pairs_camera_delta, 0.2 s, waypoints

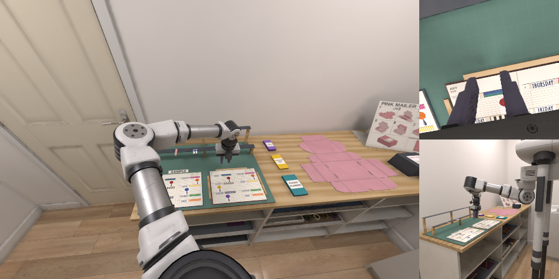R 83 114 747, -3 68 73, 100 -4 8, 29. Base. Camera 1477, 0 -78 -63

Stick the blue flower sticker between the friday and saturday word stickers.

position x=-59 y=-28 z=+7 rotation rx=+1.0 ry=+0.2 rz=-0.2 | base forward=+0 left=+0 turn_left=+0.0
